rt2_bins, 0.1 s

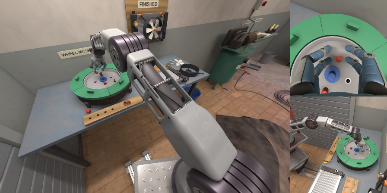R 1043 477 143, 34 37 -86, 73 -68 -1, 34, tips 18 -25 147, 18 25 147, -18 27 147, -18 -27 146. Base. Camera 303 181 551, 69 -8 -72, -11 -99 0

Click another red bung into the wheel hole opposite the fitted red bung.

0 128 128 128 126 130 127 187 128 128 128 128 128 128 128 128 128 128 128 128 128 128 128
